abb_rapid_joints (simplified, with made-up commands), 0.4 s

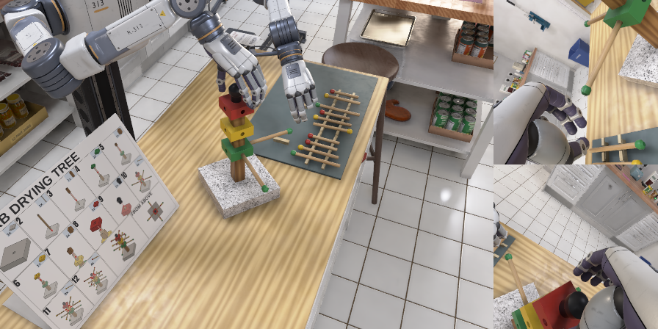R joints 96 19 -68 73 66 -85 36, 674 -46 315, -1 0 -100, 96 26 0, 74, tips 15 2 124, 20 91 125, 4 91 125, -13 92 122, -28 93 108. L joints 83 41 -83 87 67 -44 0, 706 151 155, 36 7 -93, -66 73 -20, 10, tips 15 -35 124, 24 -61 125, 6 -60 125, -10 -40 65, -21 -39 59. Torso joints 694. Base. Camera 1229 -622 882, -48 52 -70, 73 68 1
T_ROB_R: MoveAbsJ [96.3,18.5,-68.1,72.6,66.2,-85.1,35.7], v10, fine, tool0;
T_ROB_R: g_MoveTo 74.2;
T_ROB_R: Set_thumb [14.8,2.1,124.1];
T_ROB_R: Set_index [20.5,91.3,124.8];
T_ROB_R: Set_middle [4.2,91.3,125.5];
T_ROB_R: Set_ring [-12.5,91.8,121.7];
T_ROB_R: Set_little [-27.5,93.3,107.7];
T_ROB_L: MoveAbsJ [83.5,41.4,-82.7,86.6,67.2,-43.6,-0.3], v10, fine, tool0;
T_ROB_L: g_MoveTo 10.3;
T_ROB_L: Set_thumb [15.4,-35.2,123.6];
T_ROB_L: Set_index [23.5,-60.9,124.9];
T_ROB_L: Set_middle [5.8,-60.1,124.8];
T_ROB_L: Set_ring [-9.7,-40.4,65.4];
T_ROB_L: Set_little [-20.9,-39.4,59.1];
Set_torso [694.3];
Set_base [0.0,0.0,0.0];

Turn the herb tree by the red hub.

T_ROB_R: MoveAbsJ [93.0,18.9,-61.1,65.3,80.8,-81.2,-2.1], v80, fine, tool0;
T_ROB_R: g_MoveTo 74.7;
T_ROB_R: Set_thumb [15.0,1.4,124.5];
T_ROB_R: Set_middle [4.3,91.7,125.3];
T_ROB_R: Set_ring [-12.5,92.0,121.7];
T_ROB_R: Set_little [-27.4,93.3,107.8];
T_ROB_L: MoveAbsJ [80.2,31.8,-80.8,63.1,91.6,-47.4,-43.4], v300, fine, tool0;
T_ROB_L: g_MoveTo 14.5;
T_ROB_L: Set_thumb [15.4,-32.0,124.0];
T_ROB_L: Set_index [23.6,-61.3,125.8];
T_ROB_L: Set_middle [5.8,-61.6,125.0];
T_ROB_L: Set_ring [-9.7,-40.4,66.3];
T_ROB_L: Set_little [-20.9,-39.4,60.1];
